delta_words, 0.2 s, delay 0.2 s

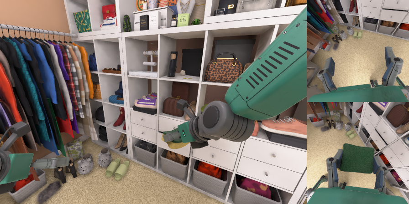R 82 269 388, -31 64 70, 91 0 41, 71. L -316 290 285, -5 65 76, 100 0 7, 116. Base. Head -14 20. Camera 420, 0 34 94, 100 0 0

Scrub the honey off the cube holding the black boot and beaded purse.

R right 0 close 1 L right 0 B598547424
